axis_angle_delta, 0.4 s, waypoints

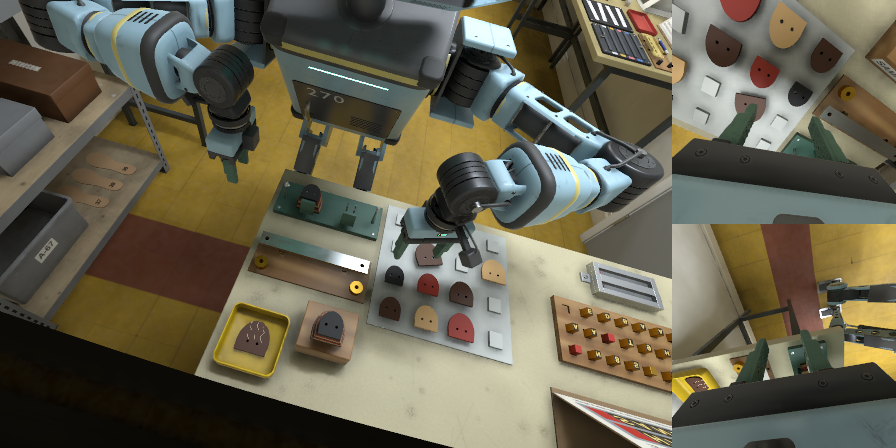R 374 -167 110, 0 0 -100, -100 0 0, 46. L 441 230 95, 1 2 -100, 32 -95 -2, 73. Base. Camera 794 61 650, -55 0 -84, -23 96 15

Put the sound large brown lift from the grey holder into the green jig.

right position: 0.0 0.0 0.0
left position: -4.5 5.0 -3.8; rotation: -0.20 0.63 0.75 1.9
